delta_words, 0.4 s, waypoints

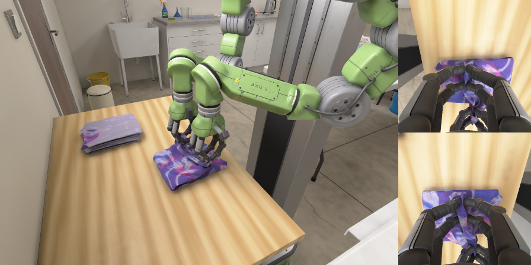R -46 444 614, 0 100 0, 89 0 45, 0, tips 18 -9 144, 18 6 142, -18 9 143, -18 -8 143. L 30 438 516, 0 100 0, -89 0 -45, 0, tips 18 8 144, 18 -7 143, -18 -7 143, -18 9 144. Base. Camera 518, 1 57 82, 100 -1 0

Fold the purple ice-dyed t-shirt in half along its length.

R right 9 down 19 away 5 tipaway 0t500521488i500474484m500470482r500529482 L right 11 down 23 away 6 tipaway 0t500478488i500530481m500530481r500469481 B500500500
